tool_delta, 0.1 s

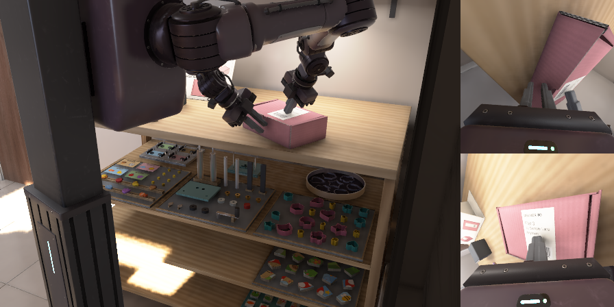R 181 418 1295, -23 84 49, 49 54 -69, 0. L 95 460 1255, 71 69 16, 46 -62 64, 16. Base. Camera 506, 0 40 92, 100 0 0

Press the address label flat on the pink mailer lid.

R473502501500499500501 L500501501500500500501 B500500500
